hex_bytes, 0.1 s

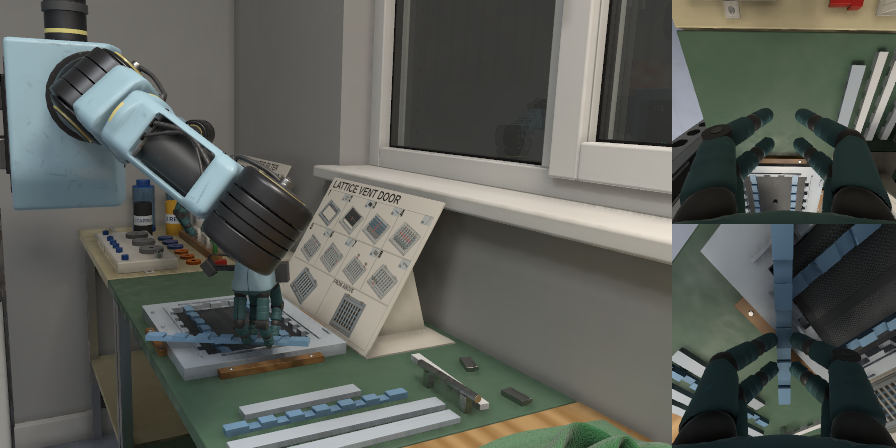R -112 363 980, 7 100 3, 19 -5 98, 11, tips 19 -14 130, 19 13 130, -19 14 130, -19 -13 130. L -317 286 1471, 0 100 0, 89 0 46, 22, tips 19 19 131, 19 -19 131, -19 -19 131, -19 19 131. Base. Camera 421, 0 18 98, 100 -3 0

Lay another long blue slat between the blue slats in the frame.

8C489C8017DD7E89A1FFF800800800800800800800800800800800800800800800800800800CD1800800800800800800800800800800800800800800800
